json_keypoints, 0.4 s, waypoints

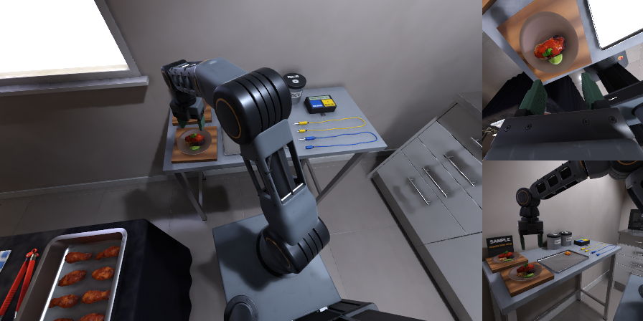R 530 180 163, -1 0 -100, -45 -89 0, 60. Base. Camera 8 146 645, 54 -16 -83, -28 -96 0
{"arm": {"points": [530.4, 179.5, 283.2, 547.8, 215.5, 163.1, 511.8, 143.6, 163.3]}, "base": [0.0, 0.0, 0.000]}

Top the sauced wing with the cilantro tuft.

{"done": true}
